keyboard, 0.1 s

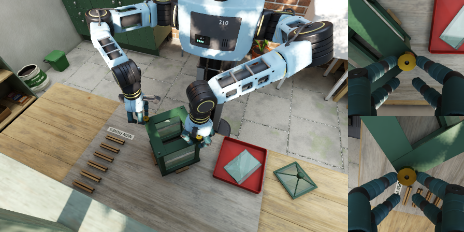R -159 588 433, 0 100 0, -13 1 -99, 24, tips 19 -18 131, 19 22 131, -19 17 131, -19 -17 131. L 54 586 329, 0 100 0, 93 0 -38, 24, tips 19 21 132, 19 -20 131, -19 -17 131, -19 17 131. Camera 810, -4 80 59, 100 5 0

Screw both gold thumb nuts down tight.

R> d2 w3 e12 x18 thumb 0 4 -2 index 0 -6 -3 middle 0 -5 -3 ring 0 6 -3 L> a2 w3 e12 x18 thumb 0 -4 -2 index 0 6 -3 middle 0 6 -3 ring 0 -6 -3
